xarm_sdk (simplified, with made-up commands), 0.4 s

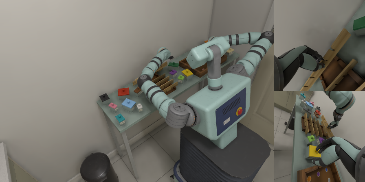R 423 -272 131, 0 0 -100, 70 72 0, 26, tips 13 20 104, 20 58 105, 5 58 105. L 636 -50 105, 1 14 -99, -100 6 0, 1, tips 13 -33 104, 20 -47 105, 5 -46 105. Base. Camera -304 648 978, 65 -35 -68, -57 -81 -13
right.set_servo_cartesian([423.0, -272.1, 130.6, 179.9, 0.1, 135.8])
right.set_gripper_position(272)
right.move_thumb(12.6, 19.9, 104.2)
right.move_index(19.8, 58.4, 105.3)
right.move_middle(5.2, 58.1, 105.1)
left.set_servo_cartesian([636.0, -49.6, 105.2, -179.8, 8.3, -93.6])
left.set_gripper_position(7)
left.move_thumb(12.6, -33.5, 104.4)
left.move_index(19.6, -46.9, 105.1)
left.move_middle(4.8, -46.5, 105.3)
base.move(0.0, 0.0, 0.0)

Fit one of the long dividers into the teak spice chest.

right.set_servo_cartesian([423.0, -271.9, 130.6, 179.9, 0.1, 135.8])
right.set_gripper_position(269)
right.move_thumb(13.0, 20.5, 104.3)
right.move_index(19.8, 59.0, 105.4)
right.move_middle(5.2, 58.3, 105.1)
left.set_servo_cartesian([601.0, -53.0, 127.8, -180.1, 8.9, -110.7])
left.set_gripper_position(0)
left.move_thumb(14.1, -45.3, 99.9)
left.move_index(18.6, -42.0, 103.5)
left.move_middle(4.5, -40.7, 102.4)
base.move(0.1, -0.1, 0.0)
